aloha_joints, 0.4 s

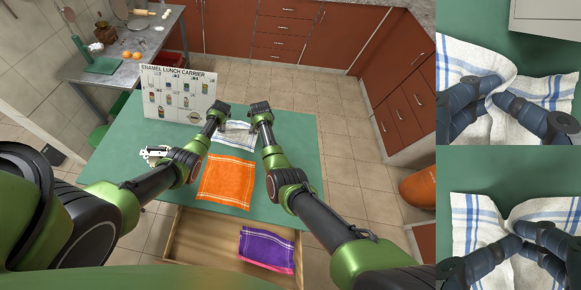R joints -17 37 53 -14 -51 -159, 724 -49 873, 0 0 -100, -100 -1 0, 0, tips 0 4 138, 12 13 144, -12 15 145. L joints -10 36 48 -10 -44 -165, 730 119 836, 0 0 -100, 100 1 0, 0, tips 0 -6 139, 12 -15 145, -12 -17 144. Torso joints 679. Base. Camera 104 14 1670, 52 11 -85, 21 -98 0
[-0.176, 0.620, 0.840, -0.169, -0.772, -2.878, 0.00, 0.000, -0.006, 0.139, 0.012, -0.015, 0.145, -0.012, -0.017, 0.144, -0.292, 0.638, 0.918, -0.236, -0.891, -2.770, 0.00, 0.000, 0.004, 0.138, 0.012, 0.013, 0.144, -0.012, 0.015, 0.145, 0.679, 0.000, 0.000, 0.000]

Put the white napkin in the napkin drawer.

[-0.175, 0.603, 0.916, -0.158, -0.830, -2.893, 0.00, 0.000, -0.030, 0.120, 0.012, 0.011, 0.133, -0.012, 0.005, 0.134, -0.292, 0.635, 0.927, -0.235, -0.898, -2.772, 0.00, 0.000, 0.025, 0.123, 0.012, -0.007, 0.134, -0.012, -0.009, 0.133, 0.679, 0.000, 0.000, 0.000]
